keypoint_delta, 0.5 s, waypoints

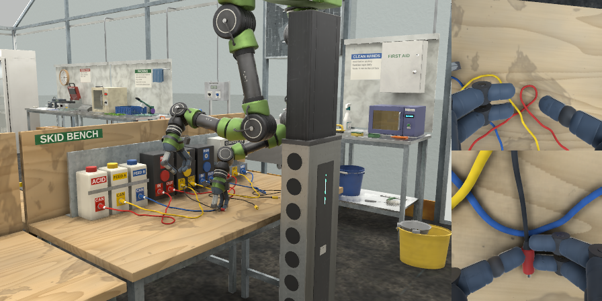R -24 548 1772, 3 100 6, 43 -7 90, 4, tips 0 -10 127, 12 10 130, -12 12 130. L -179 343 1595, 19 97 -17, -66 0 -75, 24, tips 0 21 130, 12 -20 130, -12 -20 130. Base. Camera 546, 0 16 99, 100 0 0

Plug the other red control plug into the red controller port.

R503477503499499503495500495t500514492i500488493m500487493 L500500500503501504497501497t500500500i500500500m500500501 B500500500
